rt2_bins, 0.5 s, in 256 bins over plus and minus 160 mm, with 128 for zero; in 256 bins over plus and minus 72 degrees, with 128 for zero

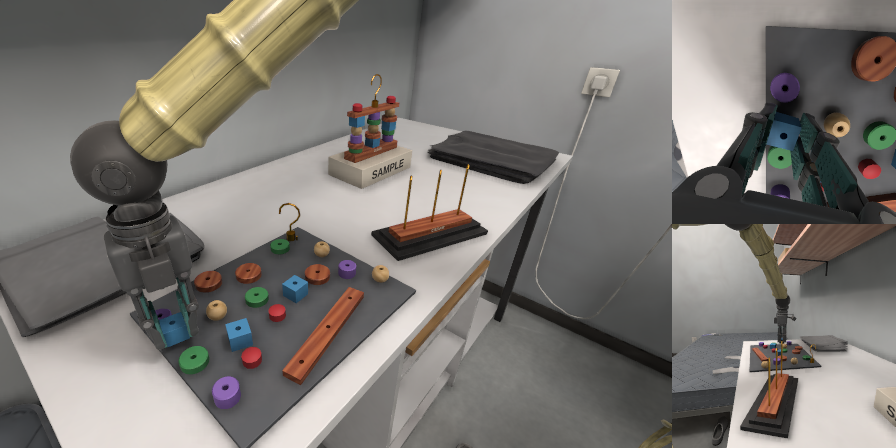R 825 211 829, -1 0 -100, -46 -89 1, 29. Camera 457 412 1204, 41 -75 -52, -87 -49 1

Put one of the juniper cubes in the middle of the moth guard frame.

0 98 66 174 128 128 136 218
